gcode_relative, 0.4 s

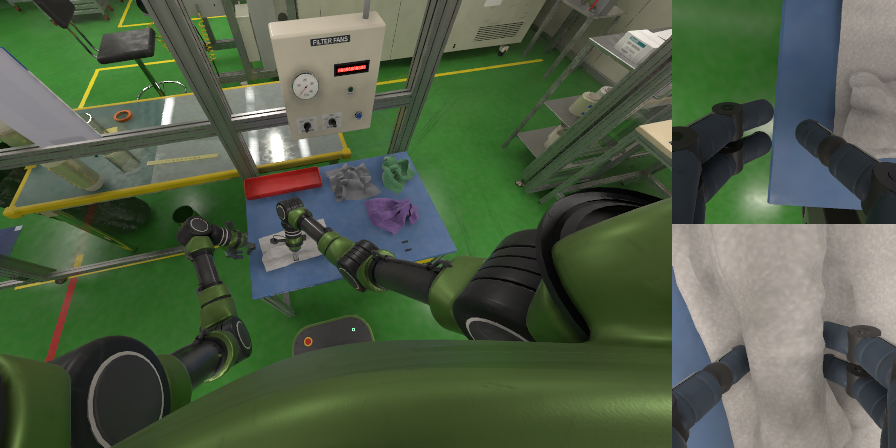R 486 74 828, 9 14 -99, 100 0 9, 39, tips 0 -27 145, 12 28 147, -12 28 147. L 490 260 885, 0 0 -100, 0 -100 0, 14, tips 0 16 146, 12 -15 147, -12 -15 147. Base. Camera 97 -13 1733, 45 -11 -88, -23 -97 0

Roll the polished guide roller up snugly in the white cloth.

T1 G91 G1 X-6.3 Y-0.1 Z13.8 A-0.5 B0.2 C0.0 S23.5
T2 G91 G1 X0.0 Y0.0 Z0.0 A0.0 B0.0 C0.0 S14.3
